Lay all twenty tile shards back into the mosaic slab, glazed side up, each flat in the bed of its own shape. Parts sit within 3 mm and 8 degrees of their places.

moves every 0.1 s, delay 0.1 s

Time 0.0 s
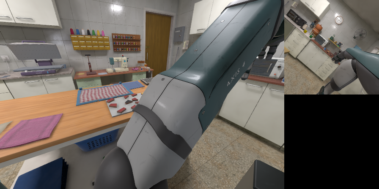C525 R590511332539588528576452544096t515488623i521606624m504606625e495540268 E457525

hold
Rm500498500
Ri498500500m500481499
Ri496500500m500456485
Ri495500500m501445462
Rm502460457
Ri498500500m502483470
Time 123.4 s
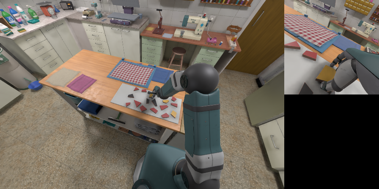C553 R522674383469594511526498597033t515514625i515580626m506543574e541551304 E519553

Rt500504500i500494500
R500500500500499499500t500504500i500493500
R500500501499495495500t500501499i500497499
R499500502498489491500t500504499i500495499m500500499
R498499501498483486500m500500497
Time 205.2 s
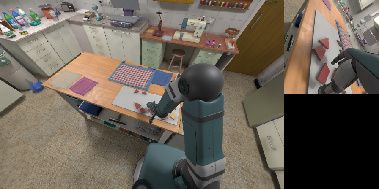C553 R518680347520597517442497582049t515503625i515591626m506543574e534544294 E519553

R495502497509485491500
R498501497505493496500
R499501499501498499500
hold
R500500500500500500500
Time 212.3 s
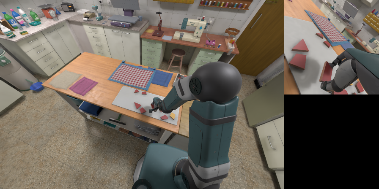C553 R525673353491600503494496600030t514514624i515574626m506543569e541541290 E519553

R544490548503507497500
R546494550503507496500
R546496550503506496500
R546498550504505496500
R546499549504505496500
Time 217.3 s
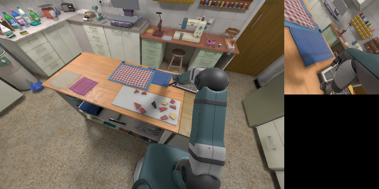C553 R572670411517597515495485599036t515512624i515582625m506543574e559561312 E519553

R453501456496490499500
R453502455496489498500
R453503455496489498500
R454506457496488498500
R455510458496488498500
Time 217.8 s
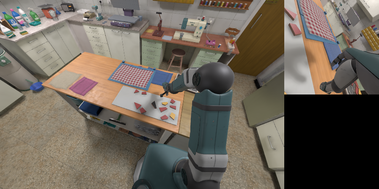C553 R548671386518598512475492597036t515512624i515582625m506543574e549549302 E519553

R460514463497489499500
R467516470498491499500
R476517479498493499500
R484515487498496500500
R492508494499498500500
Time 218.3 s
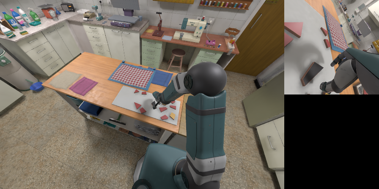C553 R530678369519597512458497591036t515512624i515582625m506543574e541547300 E519553

hold
R499500499
hold
R499502500
R499508499500499499500
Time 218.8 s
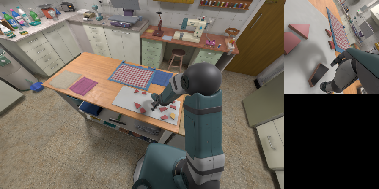C553 R528680367519597511456498590036t515512624i515582625m506543574e540548300 E519553

R499513498
R500510497499504503500
R501504496497511508500
R503500496495519514500
R503499496495525517500
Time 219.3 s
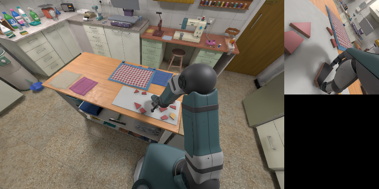C553 R527684365515599508462498593036t515512624i515582625m506543574e540551303 E519553

R503500496497527519500
R503500495499528520500
R503500494501528521500
R503501494503527522500
R502502494505524521500
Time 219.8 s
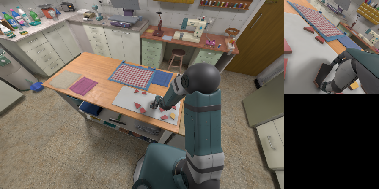C553 R527684363480598505512498599036t515512624i515582625m506543574e542551303 E519553

R502501495506520519500
R501502496505515515500
R501502497504510510500
R501500499501502502500
R500497501498496496500
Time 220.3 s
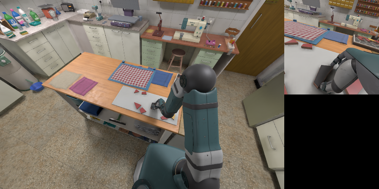C553 R527684361456586524545499589036t515512624i515582625m506543574e542554307 E519553

R500490502498495495500
R500484501
R500488500500499499500
hold
hold
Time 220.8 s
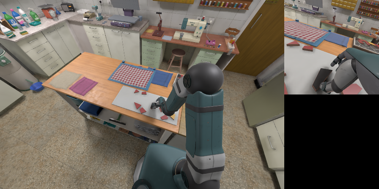C553 R527680361459589520540498591036t515512624i515582625m506543574e543549302 E519553

hold
R498499500498494494500t500505500i500494500
R496499501496486487500i500490500
R493499501495477481500t500505500i500495500
R490500500496471476500t500504500i500495500
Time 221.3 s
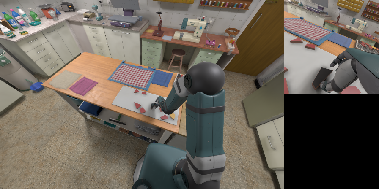C553 R527680361466593513531498595030t515515624i515577625m506543574e542548301 E519553

R489500499499467475500t500503500
R489500498501465475500t500503500
R489500498504467477500t500501500i501498500
R491501497506470480500t500503500i501495499m500500498
R493501496506477485500t500501500i500498500m500501500
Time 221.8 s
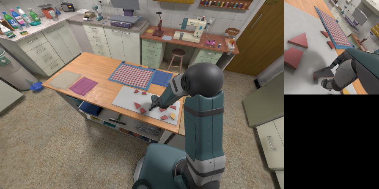C553 R523680361507600505470497595024t515519624i515572625m506543574e539547298 E519553

R495501497505484490500t500503500i500497500m500500498
R497501498503492495500t500501500i500503500m500500501
Ri500502500
hold
R500499500500500500500
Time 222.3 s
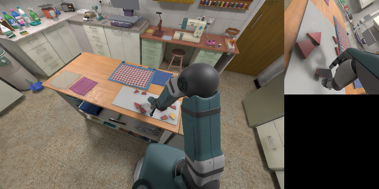C553 R521680360521597516447498585021t516521624i516572625m506543574e537547298 E519553

hold
R500501500
R498508500500499500500
R497514501
R499510504498505504500
